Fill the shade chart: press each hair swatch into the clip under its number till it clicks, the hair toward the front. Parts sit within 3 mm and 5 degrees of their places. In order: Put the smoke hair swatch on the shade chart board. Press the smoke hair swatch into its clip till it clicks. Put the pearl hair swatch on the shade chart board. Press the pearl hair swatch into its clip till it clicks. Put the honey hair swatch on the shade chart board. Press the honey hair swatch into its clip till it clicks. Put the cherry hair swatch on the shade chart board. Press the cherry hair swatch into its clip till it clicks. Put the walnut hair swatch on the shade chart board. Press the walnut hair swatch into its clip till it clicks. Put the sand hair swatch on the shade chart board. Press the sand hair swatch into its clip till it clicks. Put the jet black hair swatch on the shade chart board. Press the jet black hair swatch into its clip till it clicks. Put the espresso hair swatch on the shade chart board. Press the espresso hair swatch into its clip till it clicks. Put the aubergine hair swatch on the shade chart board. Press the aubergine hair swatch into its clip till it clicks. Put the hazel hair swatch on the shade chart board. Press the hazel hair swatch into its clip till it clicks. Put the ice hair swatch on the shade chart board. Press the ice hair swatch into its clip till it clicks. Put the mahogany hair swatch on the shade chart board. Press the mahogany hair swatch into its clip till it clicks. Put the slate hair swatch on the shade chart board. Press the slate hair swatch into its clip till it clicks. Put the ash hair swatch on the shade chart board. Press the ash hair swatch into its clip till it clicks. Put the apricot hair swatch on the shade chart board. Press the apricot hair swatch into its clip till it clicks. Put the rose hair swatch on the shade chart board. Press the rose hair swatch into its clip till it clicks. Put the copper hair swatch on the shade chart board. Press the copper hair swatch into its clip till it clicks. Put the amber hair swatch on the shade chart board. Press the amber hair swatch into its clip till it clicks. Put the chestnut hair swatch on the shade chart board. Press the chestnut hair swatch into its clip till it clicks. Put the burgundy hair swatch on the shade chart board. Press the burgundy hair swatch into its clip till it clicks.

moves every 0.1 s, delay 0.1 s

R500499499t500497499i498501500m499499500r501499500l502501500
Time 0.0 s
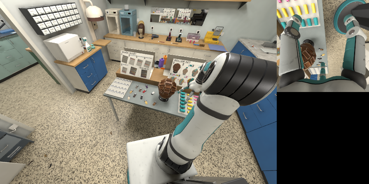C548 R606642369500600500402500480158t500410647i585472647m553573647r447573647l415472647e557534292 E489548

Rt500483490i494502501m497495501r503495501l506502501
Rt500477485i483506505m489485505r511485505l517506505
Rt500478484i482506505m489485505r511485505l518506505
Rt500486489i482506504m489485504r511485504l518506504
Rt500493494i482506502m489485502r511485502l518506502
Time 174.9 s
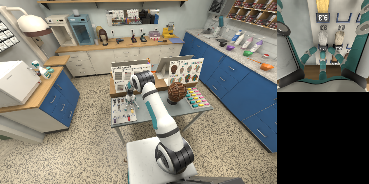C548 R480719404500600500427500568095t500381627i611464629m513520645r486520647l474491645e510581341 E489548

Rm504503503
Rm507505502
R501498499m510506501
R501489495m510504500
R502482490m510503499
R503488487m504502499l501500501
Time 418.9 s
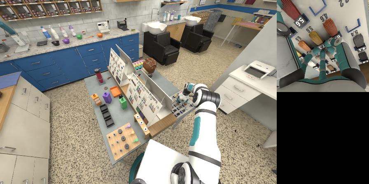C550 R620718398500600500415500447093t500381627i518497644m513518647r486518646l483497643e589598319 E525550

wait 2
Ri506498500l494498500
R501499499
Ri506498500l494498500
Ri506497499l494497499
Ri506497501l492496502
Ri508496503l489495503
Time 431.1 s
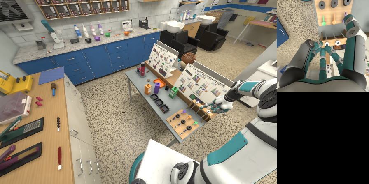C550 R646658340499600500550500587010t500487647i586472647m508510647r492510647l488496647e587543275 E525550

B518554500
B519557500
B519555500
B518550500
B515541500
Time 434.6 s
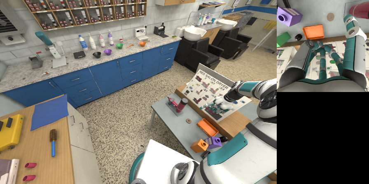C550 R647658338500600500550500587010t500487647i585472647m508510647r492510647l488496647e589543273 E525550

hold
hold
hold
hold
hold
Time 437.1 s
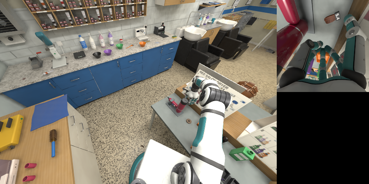C550 R630697381501596474595491470010t500487647i585472647m508510647r492510647l488496647e592590314 E525550

R500500499500500500500
hold
hold
R500509493
R500520488
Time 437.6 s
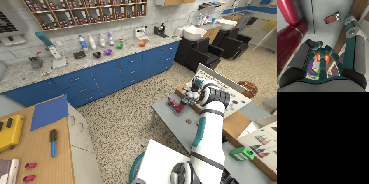C550 R630698381501597474595491470010t500487647i585472647m508510647r492510647l488496647e592590315 E525550

R500528487
R501529490
R500524494
R500516496
R501507496
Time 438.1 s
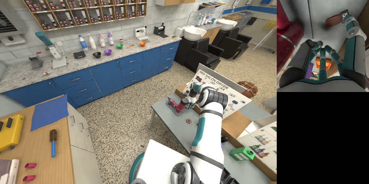C550 R630712377501596473595491470010t500487647i585472647m508510647r492510647l488496647e594595316 E525550

R503501494
R506501489
R508500484
R509500481i499501501
R509500481
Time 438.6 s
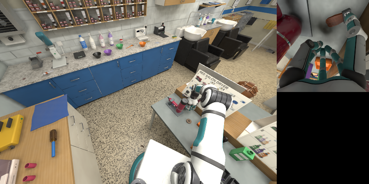C550 R633713372501597475595491470010t500487647i588471646m508510647r492510647l488496647e595593314 E525550

R509500481i499501501
R510500481
R509500481i498501501
R509500481i499501501
R509499481
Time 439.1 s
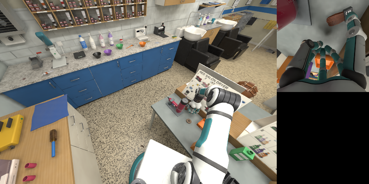C550 R638713363501597475595491470010t500487647i590470645m508510647r492510647l488496647e598587311 E525550

R508499481i499501501
R505500481i499500500
R503499480
R499499479
R497500480i500501500
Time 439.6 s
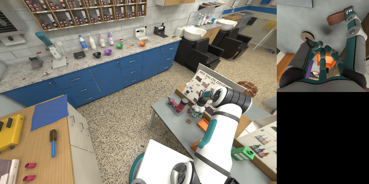C550 R641713353501597474595491470010t500487647i591470645m508510647r492510647l488496647e601582307 E525550

R496499480
R496499480
R496499484
R497498488
R499492493
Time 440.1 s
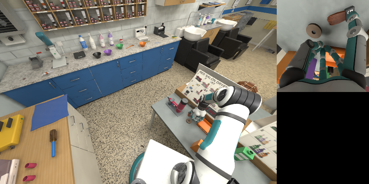C550 R639713344501597474595491470010t500487647i592470644m508510647r492510647l488496647e601576303 E525550

R500485497
R500481499
R499482499
R499488499
R500494500
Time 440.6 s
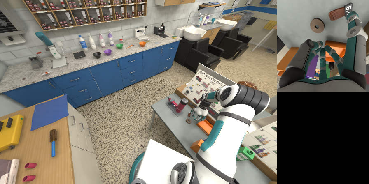C550 R639705342501597474595491470010t500487647i591470644m508510647r492510647l488496647e599571301 E525550

hold
R500498499
hold
hold
hold
Rt500491500i495502502m504506500r496506500l493498500
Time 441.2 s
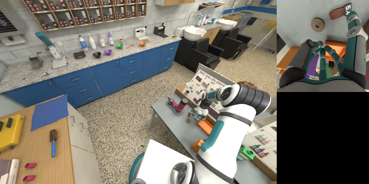C550 R639705342501596474595491470010t500487647i591470644m508510647r492510647l488496647e599570300 E525550

Rt500491498i493502502
Rt500491498i484505506
Rt500489499i484505505m504506500r496506500l493498500
Rt500485501i484505505m504506500l493498500
Rt500483502i484505503m504505500l494498500
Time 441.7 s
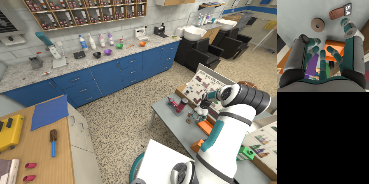C550 R639705342501596474595491470030t500473645i575476650m512517647r488517646l480494647e599570300 E525550

Ri484505502
Ri486504501
Ri489504500
Ri492503499
Ri493502499
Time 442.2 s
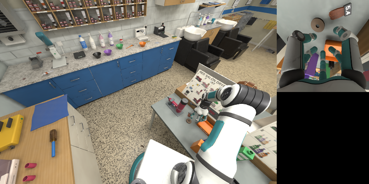C550 R639705342501596474595491470045t500459647i555482652m516521647r486520647l475492647e599570300 E525550

Ri494502499
R501499500501499500500i494502498
R502495503502491502500i495502498
R504492506502481505500i495502498
R507496508503475506500i495501498
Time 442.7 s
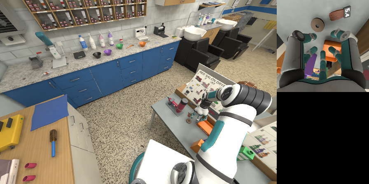C550 R639703344501597475598493479045t500459647i545485650m516521647r486520647l475492647e599570300 E525550

R508503508504473507500i495501498
R506508508504472507500i496501498
R503509508504471506500i497501498
R500509508504471505500
R499508508504471505500
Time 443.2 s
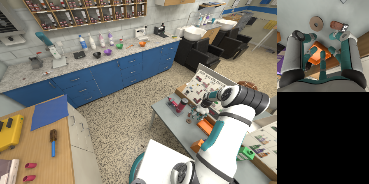C550 R642706349501598482595505531045t500459647i539487647m516521647r486520647l475492647e601572301 E525550

R498507509504471504500
R497506509504471504500
R497505510504471504500
R497504510504471504500
R497503511505471503500
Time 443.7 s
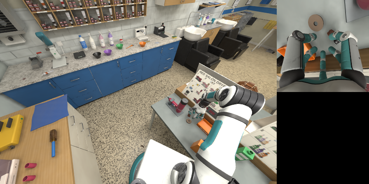C550 R641710355500599489564508576045t500459647i538487646m516521647r486520647l475492647e601574302 E525550

R497503512505471502500
R496503513504470502500
R496502513504471502500
R497504513504473501500
R498505512504476500500
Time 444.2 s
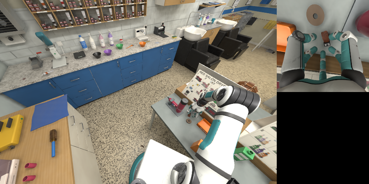C550 R639712362500600497515503599045t500459647i538487646m516521647r486520647l475492647e600576304 E525550

R499505507502484500500
R500503501501493500500
R500501499501497500500
hold
hold
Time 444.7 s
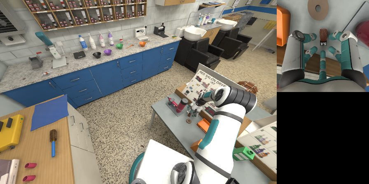C550 R638715365500600500493500600045t500459647i538487646m516521647r486520647l475492647e600578305 E525550

R499507499500500500500
R498515499500499500500
R498515500
R499509500
R500504499
